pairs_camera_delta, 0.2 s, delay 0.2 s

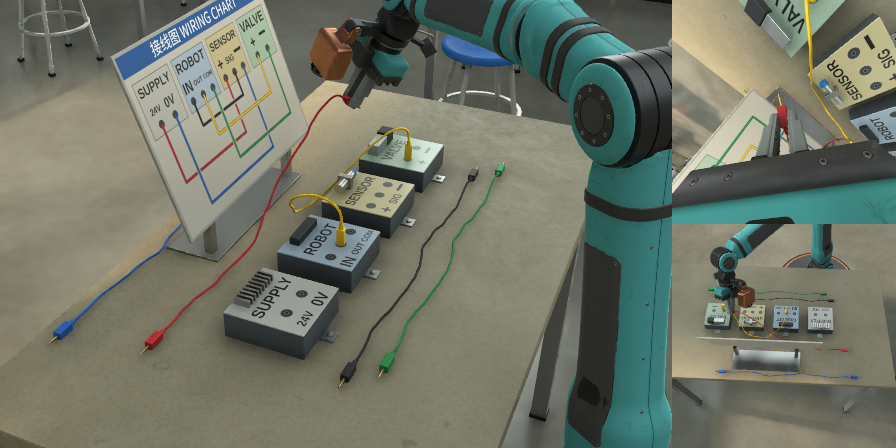R 31 -226 1542, -42 66 62, 46 75 -48, 12. Camera 835, 1 -84 -54

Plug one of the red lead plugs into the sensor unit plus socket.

position x=+25 y=+14 z=-59 rotation rx=-7.5 ry=+1.4 rz=+17.5 grip=-12
